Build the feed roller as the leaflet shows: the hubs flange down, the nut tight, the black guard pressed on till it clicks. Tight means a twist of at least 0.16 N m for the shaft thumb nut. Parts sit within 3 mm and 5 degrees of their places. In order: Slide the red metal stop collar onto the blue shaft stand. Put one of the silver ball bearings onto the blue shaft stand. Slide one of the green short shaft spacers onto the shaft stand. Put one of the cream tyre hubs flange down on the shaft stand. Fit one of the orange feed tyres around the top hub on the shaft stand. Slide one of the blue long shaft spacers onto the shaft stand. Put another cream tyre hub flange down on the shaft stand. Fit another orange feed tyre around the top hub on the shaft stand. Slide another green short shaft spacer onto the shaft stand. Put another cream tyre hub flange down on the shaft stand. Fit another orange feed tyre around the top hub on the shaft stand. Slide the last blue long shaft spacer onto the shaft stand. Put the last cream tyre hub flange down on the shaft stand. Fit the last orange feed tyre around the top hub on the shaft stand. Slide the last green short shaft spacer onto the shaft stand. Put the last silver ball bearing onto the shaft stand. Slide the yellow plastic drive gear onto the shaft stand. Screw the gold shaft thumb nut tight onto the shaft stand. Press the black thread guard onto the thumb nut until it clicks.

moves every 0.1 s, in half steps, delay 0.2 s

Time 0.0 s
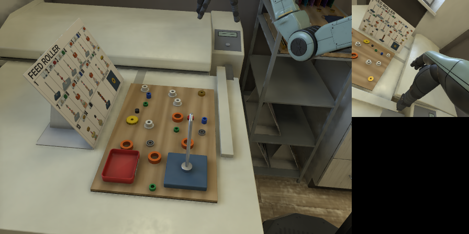C539 R543592520500600500402500519115t519487648i527625649m505626650r484626645e610592466

hold
B502500504
B506500516
B512500530
R493502496 B518501542
B521501550
B521501552
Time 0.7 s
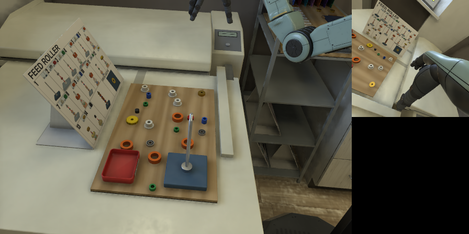C539 R525591506500600500400500509115t519487648i527625649m505626650r484626645e599592461

B520501550
B518501543
B514500532
B507500517
R503500503
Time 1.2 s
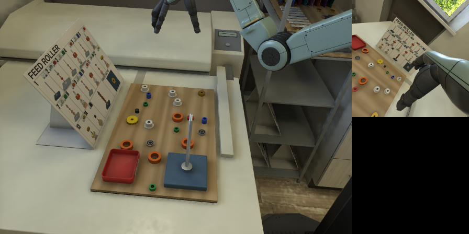C539 R501592483500600500400500494115t519487648i527625649m505626650r484626645e579592449

hold
hold
R500500500
hold
hold
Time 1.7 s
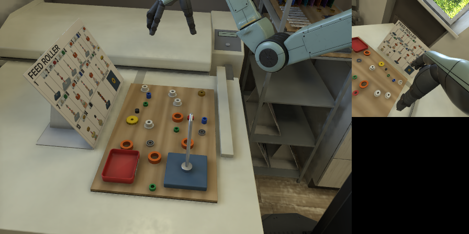C539 R501591483500600500400500493115t519487648i527625649m505626650r484626645e578592448

hold
hold
Rm500499500
Ri498500500m500482500r500490501
Ri495500500m500452485r500456495
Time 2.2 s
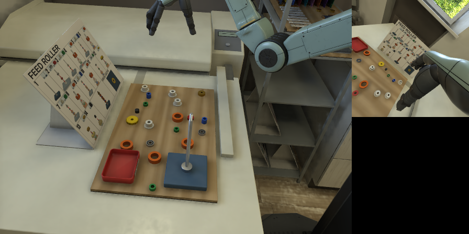C539 R500592483500600500400500493115t519487648i527625649m505626650r484626645e578592448

Ri493500499m502435458r502427464
Rm503448444r503437441
Rm503475456r503468446
Rr501493471
Rr500498490
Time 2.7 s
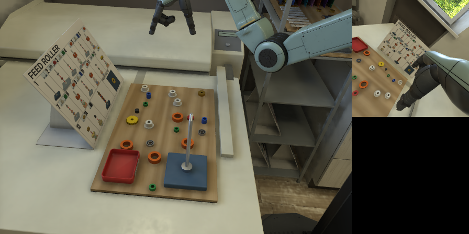C539 R500592482500600500400500493083t520487647i520625648m508553593r486548588e578592448

Rm500500498r500500494
hold
hold
hold
hold
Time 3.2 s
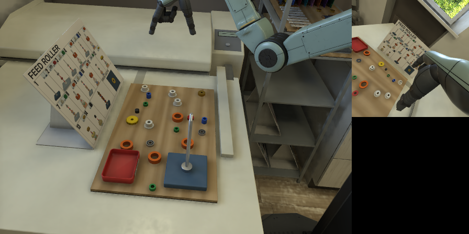C539 R500592482500600500400500493083t520487647i520625648m508553590r486548580e578592448

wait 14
R507518489t500503501i499491502
R516538479500502500500t500506501i500487502
R523556469500510500500t500509501i500485501
R529568460498518501500t500510500i500488500
R529572458497526503500t500510500i500490500
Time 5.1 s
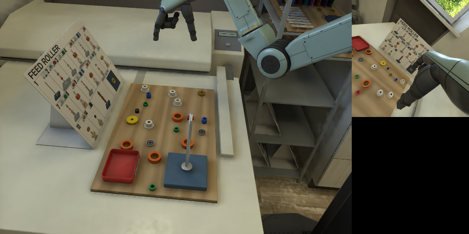C539 R503599479500600500400500497070t520493649i520612650m508553590r486548580e583599443

R526566463497534503500t500511500i500490495
R525558467497536503500t500511500i501489489
R522554471497536503500t500510497i502490484
R520552472496538501500t500510490i502491485
R522550473496538501500t501511484i501491491
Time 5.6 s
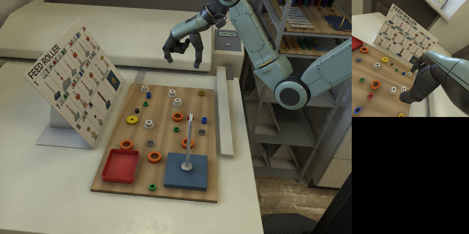C539 R511617469496600497404497527044t520510648i521594639m508553590r486548580e597615427

R522548473497536503500t502510483i501491497
R522548473497536503500t502509489i501497500
R520550472498536501500t501509495i500496500
R520552470498536501500t500503501i500499500
R523556469497536503500i501494498m500500498r500501498
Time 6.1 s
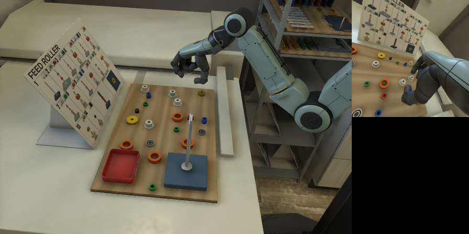C539 R517632461492600496422497563022t522527629i523583631m508553590r486548580e609623414

R525560467497536503500t500495499i500499500m499500500r500501500
R528566464498532501500t500499498m500500501
R528566462498526501500t500504498m500500501r500500501
R522554471500516502500t500505500
R514538479t500505500
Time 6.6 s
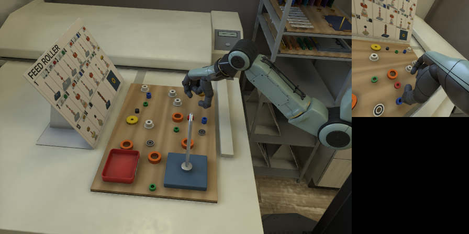C539 R524647452488599496443497582022t522526629i523581631m508553590r486549580e624628403

R507520489t501504499i501495498m500500499r500500499
Rt501510497i502489496m500500496r500500496
R500500500t500501500i500501500m500500501r500499500
Rm500500502
Rm500500502
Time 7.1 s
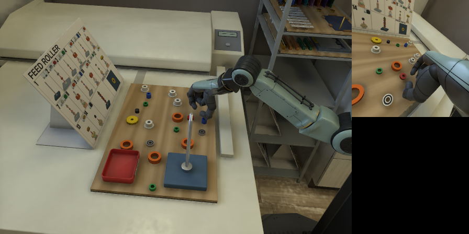C539 R526653449488599496445496583011t523535628i524577629m508552588r486548578e628628400

hold
R498500501
R489506501
R479514503
R472518505
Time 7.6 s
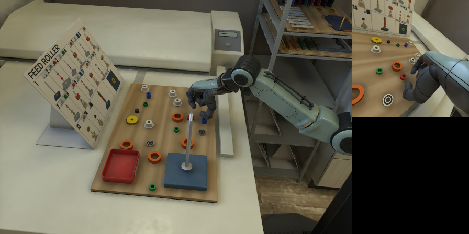C539 R525653449488599496445496583016t522532629i523581630m508553589r486548580e627628401

R472520505
R483524502
R494524499
R500522498
R502518500
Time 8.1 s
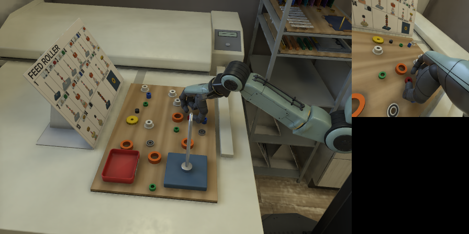C539 R519659450488599496445497583016t522532629i523581630m508553589r486548580e624628402

R502510500
R500504500
Rt500501500i500499500
Rt500505500i501495500
hold
Ri500495500
Ri500495500
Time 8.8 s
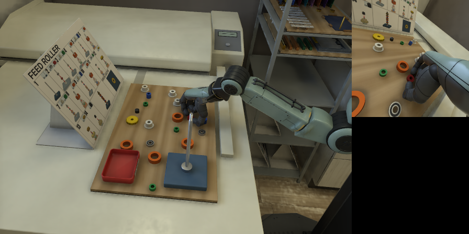C539 R519661450488599496445497583012t522534628i524578630m508553589r486548580e625628401

Ri500495500
Rt500500501i500500501
Rt500500499i500499499
Rt500502499i500497498m500500497r500501497
Rt500504498i501495497m500500496r500500496
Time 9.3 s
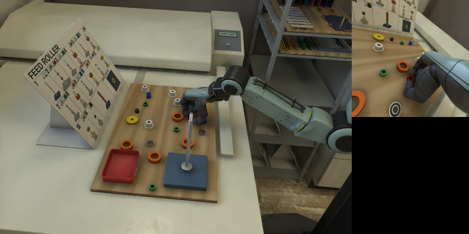C539 R519661450488599496445496583009t522535628i524575631m508552589r486548580e625628401

hold
Rt500505499i501494498m500500496r500500497
Rm500500496r500500497
Rm500500496r500500497
Rm500500496r500501497
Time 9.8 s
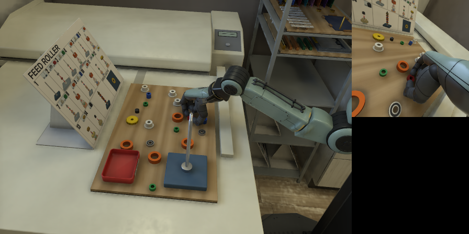C539 R519661450488599496445496583007t523537628i524573630m508553584r486548575e625628401

R500502500m500500496r500501497
R500494500e500492500
R500480500m500501497r500501497e500476500
R500462500t500503499i501496498e500462500
R500450500t500501500i500497499m500501499r500502499e498458501
